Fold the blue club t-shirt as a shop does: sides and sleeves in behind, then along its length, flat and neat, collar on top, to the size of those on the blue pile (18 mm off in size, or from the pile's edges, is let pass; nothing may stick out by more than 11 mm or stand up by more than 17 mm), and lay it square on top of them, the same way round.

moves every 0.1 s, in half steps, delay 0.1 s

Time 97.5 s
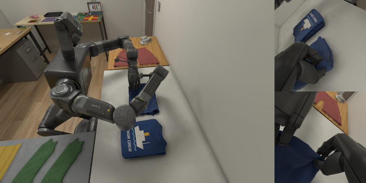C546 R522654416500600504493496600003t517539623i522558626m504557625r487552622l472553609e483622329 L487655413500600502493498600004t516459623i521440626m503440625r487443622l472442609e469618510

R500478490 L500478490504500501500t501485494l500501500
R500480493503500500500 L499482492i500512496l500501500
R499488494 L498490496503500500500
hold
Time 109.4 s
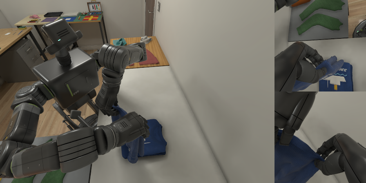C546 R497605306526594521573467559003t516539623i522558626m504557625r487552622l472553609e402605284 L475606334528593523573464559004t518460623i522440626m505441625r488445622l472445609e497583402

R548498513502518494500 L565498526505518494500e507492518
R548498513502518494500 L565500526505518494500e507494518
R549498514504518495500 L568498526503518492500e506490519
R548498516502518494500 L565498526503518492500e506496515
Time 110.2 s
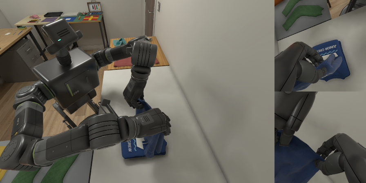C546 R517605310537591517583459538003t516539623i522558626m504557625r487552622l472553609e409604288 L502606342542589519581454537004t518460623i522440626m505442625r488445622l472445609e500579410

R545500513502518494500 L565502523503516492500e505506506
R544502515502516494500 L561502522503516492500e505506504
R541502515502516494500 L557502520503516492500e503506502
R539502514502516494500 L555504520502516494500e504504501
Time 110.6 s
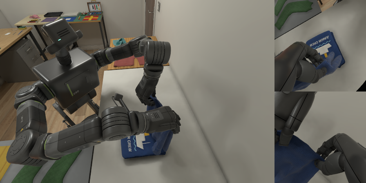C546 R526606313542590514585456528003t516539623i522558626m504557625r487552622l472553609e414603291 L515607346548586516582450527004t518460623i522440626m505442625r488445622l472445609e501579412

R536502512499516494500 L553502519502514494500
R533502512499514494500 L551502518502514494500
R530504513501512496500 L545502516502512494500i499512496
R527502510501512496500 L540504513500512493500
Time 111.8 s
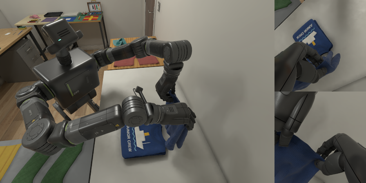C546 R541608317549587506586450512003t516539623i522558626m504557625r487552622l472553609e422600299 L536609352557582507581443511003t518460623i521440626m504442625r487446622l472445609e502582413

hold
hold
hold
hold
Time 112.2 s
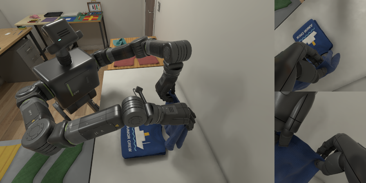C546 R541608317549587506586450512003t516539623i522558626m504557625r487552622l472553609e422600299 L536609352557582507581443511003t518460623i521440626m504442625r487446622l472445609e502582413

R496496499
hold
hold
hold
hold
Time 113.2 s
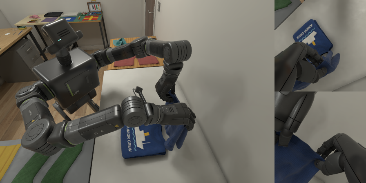C546 R541608317549587506586450512003t516539623i522558626m504557625r487552622l472553609e422600299 L536609352557582507581443511003t518460623i521440626m504442625r487446622l472445609e502582413

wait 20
R500502500 L499502502
R503508502 L502506501
R506512502 L506510502
R506514502 L508512503
R504514501 L506516502
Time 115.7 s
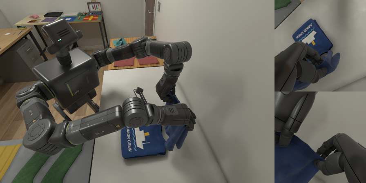C546 R542610317549587506586450512003t516539623i522558626m504557625r487552622l472553609e423601299 L537610352557582507581443511003t518460623i521440626m504442625r487446622l472445609e503582413

R503516502 L503518502
R502518501 L500518500
R499520502 L499518502
R494522501 L494522501
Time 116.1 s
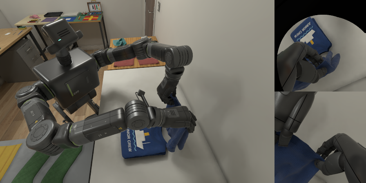C546 R543613317549587506586450512003t516539623i522558626m504557625r487552622l472553609e423603299 L538614352557582507581443511003t518460623i521440626m504442625r487446622l472445609e504584414

R493524500 L493524502
R493522500 L493522500
R493518500 L493518500
R488512499 L488512499e500502503
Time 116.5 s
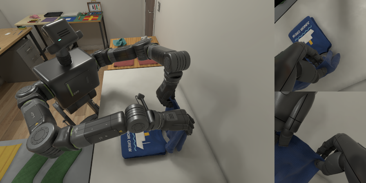C546 R542618317549587506586450512003t516539623i522558626m504557625r487552622l472553609e423606298 L538619352557582507581443511003t518460623i521440626m504442625r487446622l472445609e506587416

R483508500 L483506500
R474502498 L474502498
R465500497 L467500498
R459500495e469496475 L460500497
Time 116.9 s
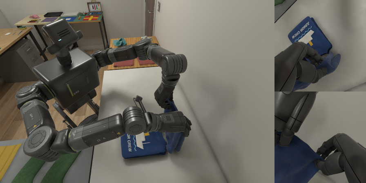C546 R539620316550587506586450512003t516539623i522558626m504557625r487552622l472553609e419607294 L534621351557582507581443511003t518460623i521440626m504442625r487446622l472445609e507587417

R455500494 L455500497
R455500494 L454500495
R456502495 L456502495
R460504497 L461504496
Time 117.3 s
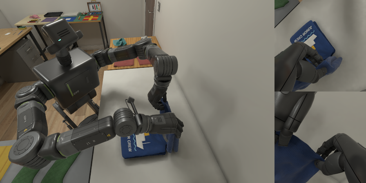C546 R532621315550587506586450512003t516539623i522558626m504557625r487552622l472553609e413606290 L527622351557582507581443511003t518460623i521440626m504442625r487446622l472445609e507587418

R461506496501500498500 L462506497
R462508497 L462508497501500498500
R464508495 L462508497
R465508497501500498500 L462510497500500497500
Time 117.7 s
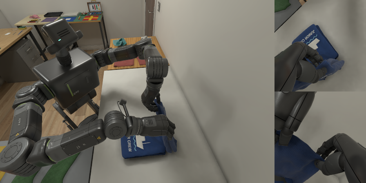C546 R525622314550586506585449511003t516539623i522558626m504557625r487552622l472553609e406608286 L520623350557582507581442511003t518460623i521440626m504442625r487446622l472445609e507587419

R465508497 L465510497
R467512498500500497500 L470512497500500497500e498498499
R471512499 L471512499
R473514500 L473512500
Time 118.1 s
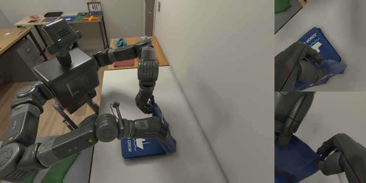C546 R518624313551586507585448511003t516539623i522558626m504557625r487552622l472553609e400610282 L514625349559581507580441511003t518460623i521440626m504442625r487446622l472445609e507588419

R476514499501500498500 L474514498501500498500
R477514498 L477514498
R478514499501500498500 L478514499
R480512500500500497500 L480514500498500499500
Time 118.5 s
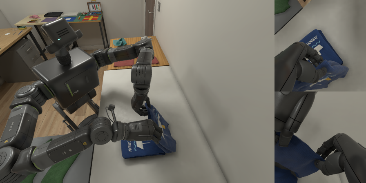C546 R514628313552585507584447511003t516539623i522558626m504557625r487552622l472553609e395612280 L509628348560580508579440510003t518460623i521440626m504442625r487446622l472445609e507588418

R483510500 L482512501500502497500
R486510499 L486510502
R487510500501500498500 L489508502
L493504500
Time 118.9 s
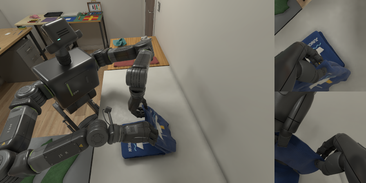C546 R510630312553584507584446511003t516539623i522558626m504557625r487552622l472553609e392614279 L506631348561579508578439510003t518460623i521441626m504442625r488446622l472445609e507589417

hold
hold
R499498502
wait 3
R500498503 L502498504
hold
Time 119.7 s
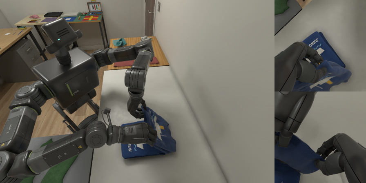C546 R510631312554584507583446511003t516539623i522558626m504557625r487552622l472553609e391615279 L505632347561579508578439510003t518460623i521441626m504442625r488446622l472445609e507589417

hold
hold
hold
R493500500 L493500502
R487504500 L487504500500500497500
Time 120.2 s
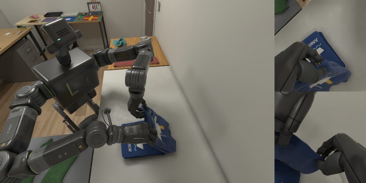C546 R510631312554584507583446511003t516539623i522558626m504557625r487552622l472553609e391615279 L505632348561579508578439510003t518460623i521441626m504442625r488446622l472445609e507589417

R481508499 L480508500
R478510499500500497500e480504493 L478510499
R477512498 L476512499e498500493
R476514499500500497500 L476516499500500497500
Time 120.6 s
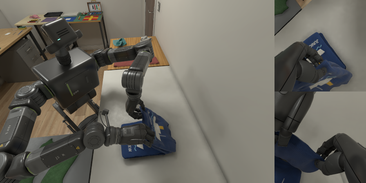C546 R507633312554584507583445511003t516539623i522558626m504557625r487552622l472553609e388616278 L502634347562578508578438510003t518460623i521441626m504442625r488446622l472445609e507590417

R473514500500500497500 L473514500
R471520499500500497500 L473520500501500496500
R471520499501500496500 L471520499
R471522499 L470522497501500496500
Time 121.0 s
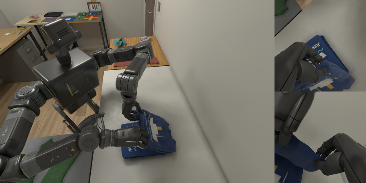C546 R502636311556583507582444511003t516539623i522558626m504557625r487552622l472553609e383619277 L498637347563577508576436510003t518460623i521441626m504442625r488446622l472445609e507590415

R471524499501500496500 L470524497t499483493
R470524497501500496500 L471524499501500496500
R471528499501500496500 L471526499501500496500
R471526499501500496500 L470526500501500496500
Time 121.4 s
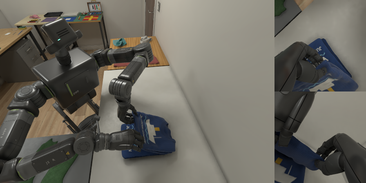C546 R497641311558581507580441510003t516540623i522558626m504557625r487552622l472553609e376623276 L492642346565575508575434509003t518460623i521441626m504442625r488446622l472445609e506591412

R471528499501500496500 L473530500501500496500
R473528500501500496500 L473530500499500494500e495506486
R476528499501500496500 L476530499e493506482
R478528499501500496500 L477526501500500497500e494504485
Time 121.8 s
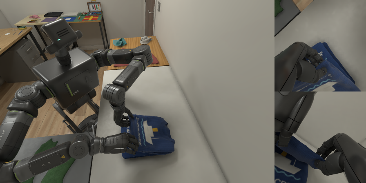C546 R491647310561579508578439510003t516540623i522558626m504557625r487552622l472553609e370629276 L487648345568573509573432509003t518460623i521441626m504442625r488446622l472445609e505593409

R480528500 L480528500501500498500
R484526501500500497500 L483526500500500497500
R484524501 L484526501
R487524500 L486522502
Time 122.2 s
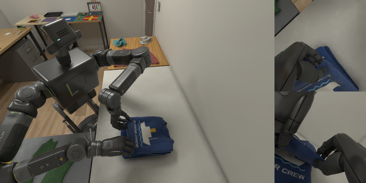C546 R487653309563578508577437510003t516540623i522558626m504557625r487552622l472553609e365633277 L483654345569572509571430509003t518460623i521441626m504442625r488446622l472445609e504594406

R487522500 L486520502
R490520503500500497500 L490518503501500498500
R492516501 L493516502
R494512501 L494514501
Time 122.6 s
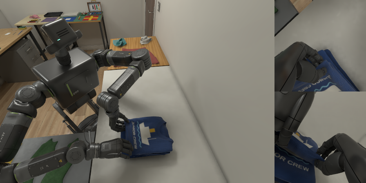C546 R485658309563577508576436510003t516540623i522558626m504557625r487552622l472553609e362637278 L480658345570571509571430509003t518460623i521441626m504442625r488446622l472445609e503596404

R497506500
hold
hold
hold
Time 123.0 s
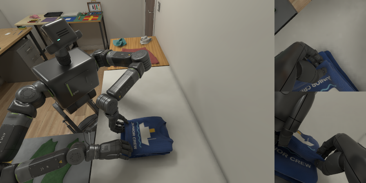C546 R484660309564577508576436510003t516540623i522558626m504557625r487552622l472553609e361638278 L480660344570571509570429509003t518460623i521441626m504442625r488446622l472445609e503597403

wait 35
R496498502 L498500503
R493500502 L493500502
R492500501 L490502503
R492500501 L489502502
R489502502 L489502502
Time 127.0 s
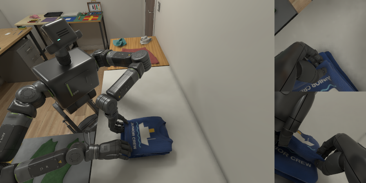C546 R484660309564577508576436510003t516540623i522558626m504557625r487552622l472553609e360638278 L479661344570571509570429509003t518460623i521441626m504442625r488446622l472445609e503597403

R489504502 L489502502
R487504500 L487502500
R487502500 L487502500
R487502500 L489502502
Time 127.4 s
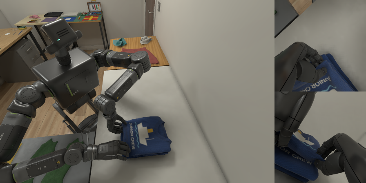C546 R481661309564577508576436510003t516540623i522558626m504557625r487552622l472553609e358638279 L477662344570571509570429509003t518460623i521441626m504442625r488446622l472445609e502598402

R489502502 L490502503
R492502501 L492502501
R493500502 L492502501
hold
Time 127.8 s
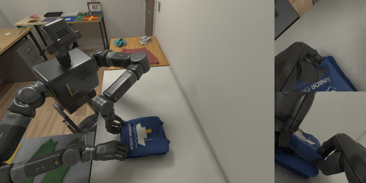C546 R479662308564577508576436510003t516539623i522558626m504557625r487552622l472553609e356639279 L475662344570571509570429509003t518460623i521441626m504442625r488446622l472445609e502598400

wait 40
R499498502t501515494i498488496m501494498l500501500 Lt499485494i499511496r500501500
Rt501508497i499493497m501497498r500502500l500503500 Lt498492497i499508497m500503499r500499500l500498500
Rt500497501i499500499m500502500r500507499l500508500 Lt497503500i500501499m500498500r500494500l500493500
R499496502t500493501i500503499m500504500r501507499l500509500 L499496502t497507501i500498500m500497501r500493499l501493500
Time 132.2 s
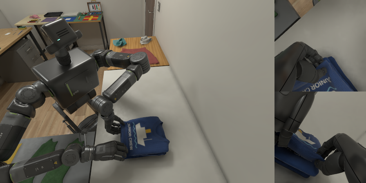C546 R479662308564577508576436510003t515539623i521558626m504557625r487553622l472554609e355638279 L474663344570571509570429509004t518460623i521441626m504442625r487445622l472444609e501598400

Rt499493501i500504500m500504500r500507500l500507500 Lt498507501m500497501r500494499l500494500
Rt499495500i500503500 Lt499506500i500498500m500498500r500497500l500497500
Rt500499500i500501500m500501500 Lt500502500m500499500
Rl501501500
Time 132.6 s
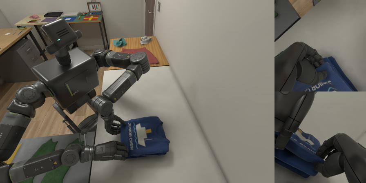C546 R479662308564577508576436510015t515532624i521562625m504562625r487561622l472563609e355638279 L474662344570571509570429509014t515468624i521439625m504439626r487438621l472437609e501598400

R498498503t500498500i500502500m500502500r500503500l501503500 L498498503t500502500i500498500m500498500r500498500l500497500
Li500498500
R496496502t500496500i500504500m500504500r500505500l500505500 L496498502t500504500i500496500m500496500r500496500l500495500
R494496501 L494496501
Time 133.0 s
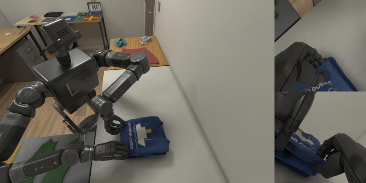C546 R478662308564577508576436510019t515529624i521564625m504564625r487564622l473566609e355638279 L474662344570571509570429509019t515471624i521436625m504436625r487436622l472433609e501598400

R493496502t500496500i500504500m500504500r500504500l500504500 L494496501t500504500i500496500m500496500r500496500l500496500
R493496502 L493496502
R492496501t500497500i500503500m500503500r500502500l500502500 L490496503i500497500m500497500r500497500l500498500
R487496500 L486496502t500501500
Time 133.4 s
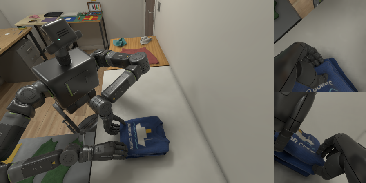C546 R477661308564577508576436510028t515525624i521568625m504568625r487569622l473571609e354638279 L473662343570571509570429509028t515475624i521432625m504432625r487431622l472429609e501598399

R482496501r500501500l500502500 L483496500t500502500l500499500
R477496501i500501500 L477496498m500499500
R476496499t500499500m500501500r500501500 L474496498i500499500r500499500l500499500e486492485
R474496498 L473496500
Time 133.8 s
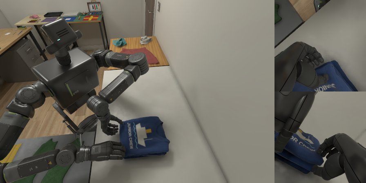C546 R473661308564577508576436510031t515524624i521570625m504570625r487570622l473573609e349636279 L468662343570571509570429509031t515476624i521430625m504430626r487430622l472428609e499597397

R474494498 L474494501
R474492501 L476492499
R477488501 L478488499
R477486501 L478486499
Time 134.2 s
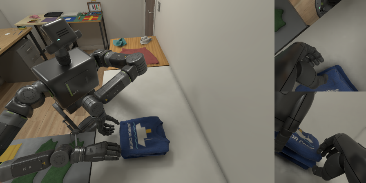C546 R469660307564577508576436510032t515524624i521570625m504571625r487571622l473573609e345634280 L464661342570571509570429509032t515476624i521430625m504430626r487429622l472428609e497596395

R480482500 L480484500
R483482500 L482480501
R486478502 L486476502
R489472502 L489474502
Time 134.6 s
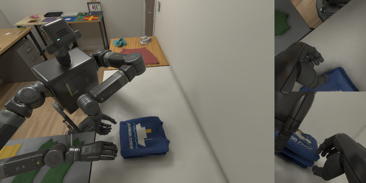C546 R465657306564577508576436510032t515524624i521570625m504571625r487571622l473573609e340630281 L460657342570571509570429509032t515476624i521430625m504430626r487429622l472428609e495594393

R492466501 L492468501
R494462501 L494462501
R496456502 L496456502
R496452502 L496452502
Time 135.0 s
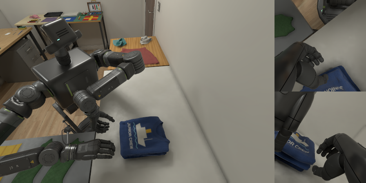C546 R463651306564577508576436510032t515524624i521570625m504571625r487571622l473573609e339627280 L459652342570571509570429509032t515476624i521430625m504430626r487429622l472428609e494592393

R498456503 L498458503e492476501
R498474503 L499474502
hold
hold
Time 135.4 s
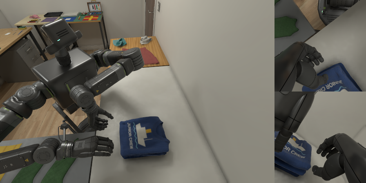C546 R463644306564577508576436510032t515524624i521570625m504571625r487571622l473573609e339623280 L458645342570571509570429509032t515476624i521430625m504430626r487429622l472428609e493588394

R500498503 L500498503498500499500
hold
hold
hold
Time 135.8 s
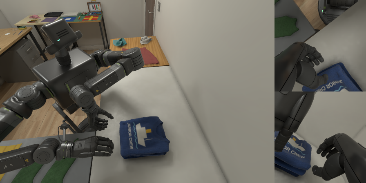C546 R463644306564577508576436510032t515524624i521570625m504571625r487571622l473573609e339623280 L459645342570571509570429509032t515476624i521430625m504430626r487429622l472428609e493588394

hold
hold
R502498504
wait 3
R499494504500500503500 L498494509499498502500
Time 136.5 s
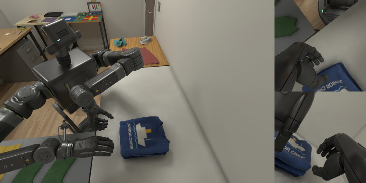C546 R463644306564577508576436510032t515524624i521570625m504571625r487571622l473573609e339623280 L459645342570571509570429509032t515476624i521430625m504430626r487429622l472428609e493588394

R499492504 L499490514496494505500
R499488504499500504500e506484499 L502484521494492505500
R499488504498500506500 L503482522492490507500
R500486503497500508500 L504480528491488508500
